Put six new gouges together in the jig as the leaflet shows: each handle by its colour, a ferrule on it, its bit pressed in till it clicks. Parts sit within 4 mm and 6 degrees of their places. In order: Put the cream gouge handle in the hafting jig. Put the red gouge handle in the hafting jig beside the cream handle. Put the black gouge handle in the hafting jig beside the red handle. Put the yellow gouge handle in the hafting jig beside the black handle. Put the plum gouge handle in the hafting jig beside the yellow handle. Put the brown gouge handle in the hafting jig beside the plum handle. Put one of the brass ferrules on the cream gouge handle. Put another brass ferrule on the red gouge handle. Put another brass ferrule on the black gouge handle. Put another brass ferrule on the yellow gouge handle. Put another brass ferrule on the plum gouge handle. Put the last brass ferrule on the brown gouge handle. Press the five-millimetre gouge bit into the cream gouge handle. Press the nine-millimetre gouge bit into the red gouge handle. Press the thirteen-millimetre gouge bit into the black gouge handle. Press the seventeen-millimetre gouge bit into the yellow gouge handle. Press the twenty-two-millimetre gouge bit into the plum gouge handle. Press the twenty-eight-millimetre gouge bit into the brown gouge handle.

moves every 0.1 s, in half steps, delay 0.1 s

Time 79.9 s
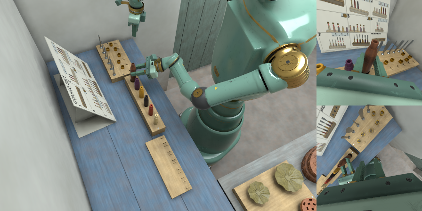C559 R483703478493600501515500599026e528663535 L479734441407537499499500600028e555692377

L499514502
L500510500
hold
hold
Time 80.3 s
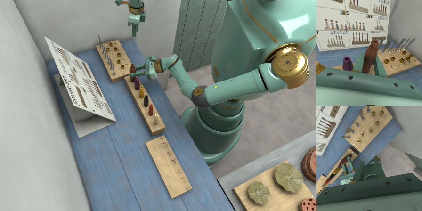C559 R483703478493600501515500599026e528663535 L479736442407537499499500600028e555692379

hold
L500502500
L500504500
L500510500
L501516498
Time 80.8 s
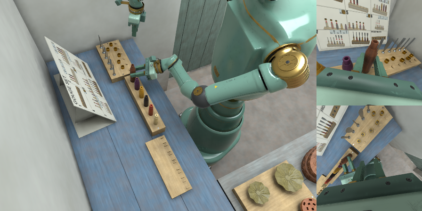C559 R483703478493600501515500599026e528663535 L478737442407537499499500600028e555693379

L500524500
L502532501
L502534501
L500532500
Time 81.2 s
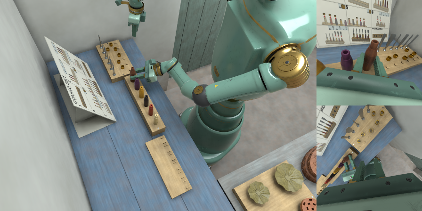C559 R483703478493600501515500599026e528663535 L478743441407536499499500600028e556694381

L500522500
L502514501
hold
hold
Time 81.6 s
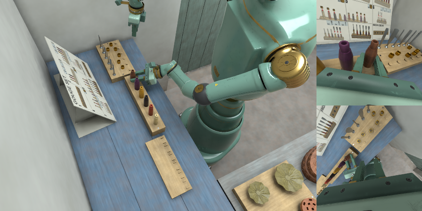C559 R483703478493600501515500599026e528663535 L478747441407537499499500600028e558695384

hold
L500500500500500500515
L500500500499500502508
hold
